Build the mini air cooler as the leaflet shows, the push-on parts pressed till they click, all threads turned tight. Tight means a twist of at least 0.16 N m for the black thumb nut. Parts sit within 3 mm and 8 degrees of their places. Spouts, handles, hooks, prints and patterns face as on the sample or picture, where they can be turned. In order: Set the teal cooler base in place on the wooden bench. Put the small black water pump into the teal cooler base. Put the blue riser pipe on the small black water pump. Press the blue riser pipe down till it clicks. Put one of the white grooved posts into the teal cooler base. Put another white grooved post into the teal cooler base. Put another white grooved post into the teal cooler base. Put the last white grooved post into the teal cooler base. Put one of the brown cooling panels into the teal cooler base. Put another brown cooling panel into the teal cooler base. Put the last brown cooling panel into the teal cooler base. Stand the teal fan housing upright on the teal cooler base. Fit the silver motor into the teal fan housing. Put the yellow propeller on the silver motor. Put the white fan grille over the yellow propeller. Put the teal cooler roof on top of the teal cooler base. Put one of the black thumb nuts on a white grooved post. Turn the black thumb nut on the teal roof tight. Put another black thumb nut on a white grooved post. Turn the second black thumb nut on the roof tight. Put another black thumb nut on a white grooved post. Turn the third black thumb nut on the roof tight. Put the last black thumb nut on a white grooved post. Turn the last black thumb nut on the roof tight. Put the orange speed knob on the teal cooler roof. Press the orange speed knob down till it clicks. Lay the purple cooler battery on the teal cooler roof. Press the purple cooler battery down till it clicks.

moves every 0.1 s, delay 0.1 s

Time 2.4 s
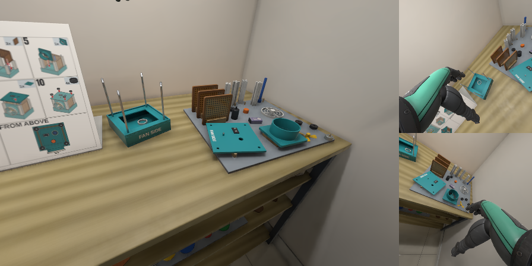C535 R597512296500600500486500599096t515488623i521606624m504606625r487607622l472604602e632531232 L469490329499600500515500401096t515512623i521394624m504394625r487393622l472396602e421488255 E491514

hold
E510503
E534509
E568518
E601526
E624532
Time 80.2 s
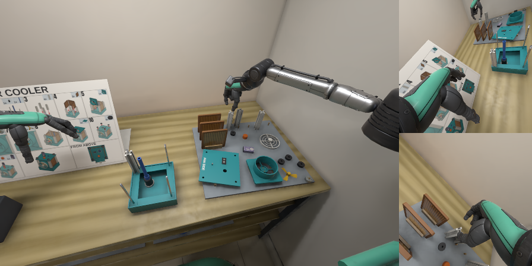C545 R540601396501600500457500590021t515522624i515572625m507544575r490540566l479539560e596544304 L396590326513599489441499420096t515512623i521394624m504394625r487393622l472396602e380556232 E486541

R525510508500498500500
R514511504
R505507502
hold
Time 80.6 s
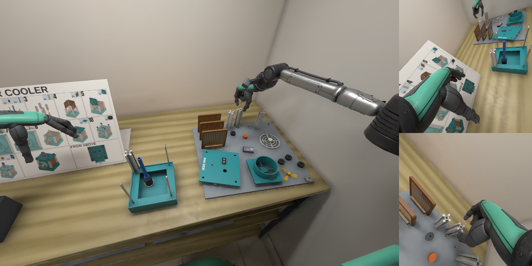C545 R551604400500600500454500589021t515522624i515572625m507544575r490540566l479539560e597546303 L396590326513599489441499420096t515512623i521394624m504394625r487393622l472396602e380556232 E486541

hold
hold
R500501499
R500504499
R500507499
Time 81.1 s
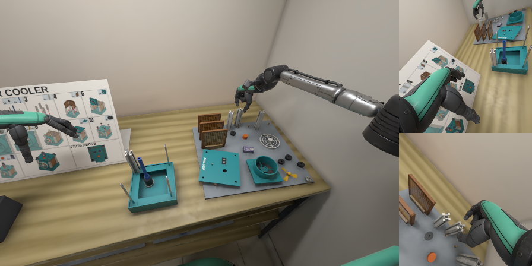C545 R552606400501600500454500589021t515522624i515572625m507544575r490540566l479539560e597546303 L396590326513599489441499420096t515512623i521394624m504394625r487393622l472396602e380556232 E486541

R499509500
R499510500
R500510500
R500507500
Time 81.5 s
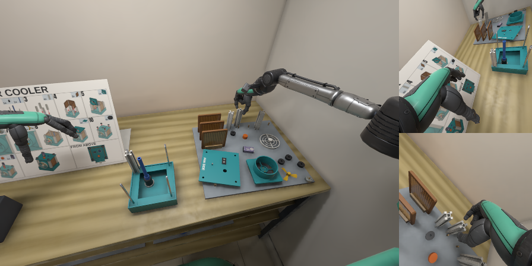C545 R552609400501600500454500589021t515522624i515572625m507544575r490540566l479539560e597547303 L396590326513599489441499420096t515512623i521394624m504394625r487393622l472396602e380556232 E486541

R500504500
hold
hold
Rt500503500i500499500
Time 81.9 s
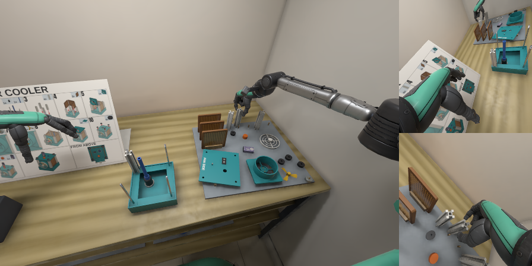C545 R552611400501600500454500589021t515522624i515572625m507544575r490540566l479539560e596548303 L396590326513599489441499420096t515512623i521394624m504394625r487393622l472396602e380556232 E486541

Rt500505500i500496500
Rt500505500
R500500499t500505500i500497500
Rt500504500i500496500
Rt500504500
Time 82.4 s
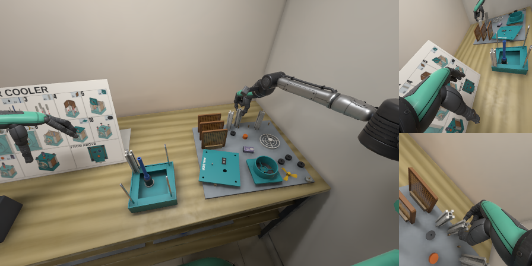C545 R552611400501600500454500589014t515527624i516568625m507544575r490540566l479539560e596548303 L396590326513599489441499420096t515512623i521394624m504394625r487393622l472396602e380556232 E486541

Rt500504500i500496500
Rt500504500i500496500
Rt500504500i500496500
Rt499500500i499500500
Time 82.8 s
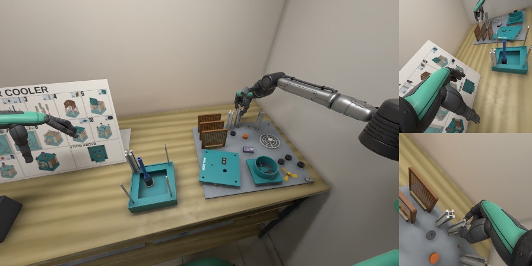C545 R552612400501600500454500589008t515531624i516564625m507544575r490540566l479539560e596548303 L396590326513599489441499420096t515512623i521394624m504394625r487393622l472396602e380556232 E486541

Rt500504499i500496499m500500499r500500499l500500499
Rt501509497i501492497m500500497r500500497l501500498
R500499500t501511497i502489497l501500497
R500493500t501511497m500500497r500500497
R500487500m500500497r500500497l501500497
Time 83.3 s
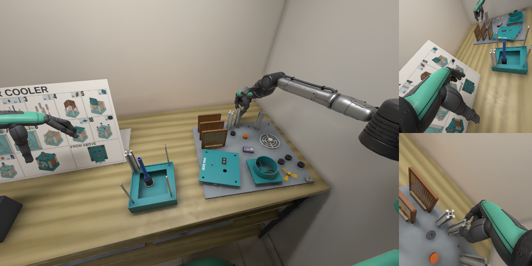C545 R552611400501600500454500589004t515534624i516562625m507544572r491540563l479539557e596548303 L396590326513599489441499420096t515512623i521394624m504394625r487393622l472396602e380556232 E486541

R500484500m500500497
R500485500i501490497m500500497r499500497l500500498
R500490500m500500497l500500498
Rm500500497r500501497l500501498
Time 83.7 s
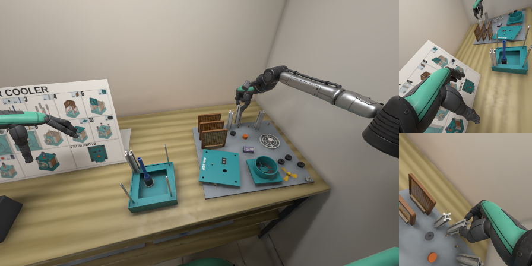C545 R552606400501600500454500589004t515534624i515562625m507544568r490540560l479539554e597547303 L396590326513599489441499420096t515512623i521394624m504394625r487393622l472396602e380556232 E486541

hold
Rm500500497r500501498l500501498
hold
R500497500
R500492500m500501498r500501499l500501499
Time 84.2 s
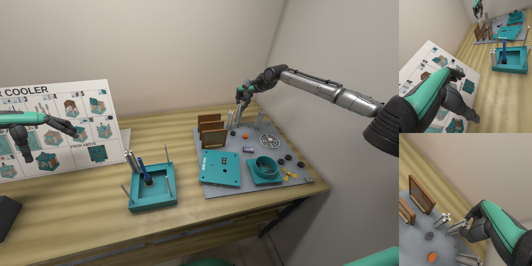C545 R552605400501600500454500589004t515534624i515562625m507544564r490541557l479540552e597546303 L396590326513599489441499420096t515512623i521394624m504394625r487393622l472396602e380556232 E486541

R500481500
R500470499
R499460498r499501499l500501500e505484498
R497454497500499499500e503481500
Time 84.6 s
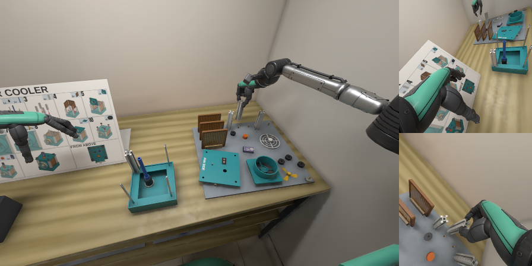C545 R552599400501600500454500589005t515534624i515562625m507545562r490542556l478541551e598544302 L396590326513599489441499420096t515512623i521394624m504394625r487393622l472396602e380556231 E486541

R491456492500496499500
R483464485500492500500
R474475477500487500500
R466483471500483500500
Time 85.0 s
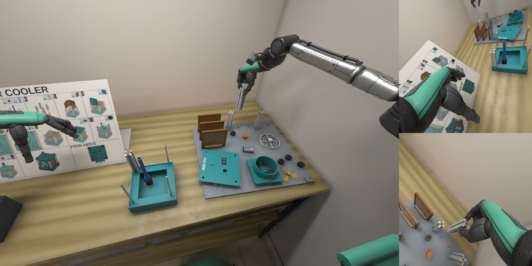C545 R548582397501600501450500586005t515534624i515562625m507545562r490543556l478542551e600538302 L396590326513599489441499420096t515512623i521394624m504394625r487393622l472396602e380556232 E486541

R461490467499481500500
R459493465499480500500t501512496i502489496
R459493465499480501500e499497501
R459493465499480501500
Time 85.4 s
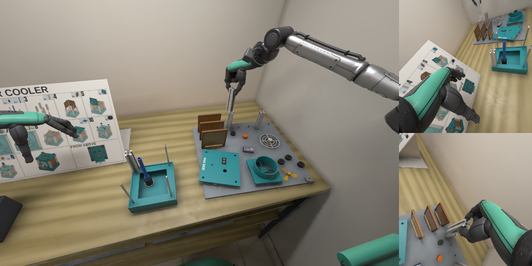C545 R533577385501600501430500571005t515534624i515562625m507545562r490543556l478542551e601538301 L396590326513599489441499420096t515512623i521394624m504394625r487393622l472396602e380556232 E486541

R460492466500480500500
R459493465500480500500
R459493465499480501500
R459493465499480501500
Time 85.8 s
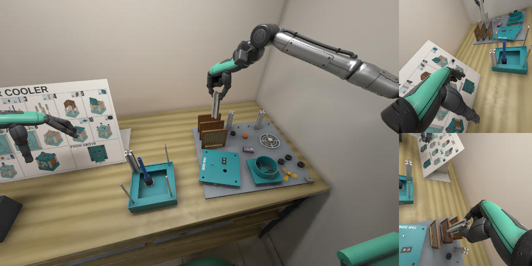C545 R519575372501600501415500552004t515534624i516562625m507545562r490543556l478542551e599537303 L396590326513599489441499420096t515512623i521394624m504394625r487393622l472396602e380556232 E486541

R458493465499480500500
R459493465500480500500e482497511
R459493465500481500500
R459492465500481500500
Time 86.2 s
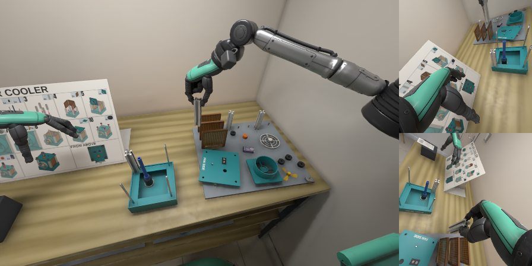C545 R500572356501600500403501523004t515534624i516562625m507545562r490543556l478542551e592537307 L396590326513599489441499420096t515512623i521394624m504394625r487393622l472396602e380556232 E486541

R459493465499481500500
R461495467499481501500
R466499471500483501500
R473504477500486501500e479502507
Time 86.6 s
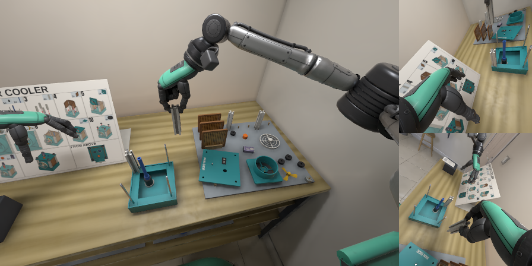C545 R486569344501600500400501500004t515534624i516562625m507545562r490543556l478542551e582537312 L396590326513599489441499420096t515512623i521394624m504394625r487393622l472396602e380556232 E486541

R482507484500491500500e486501504
R490508491500495500500e493502502
R496506496
hold
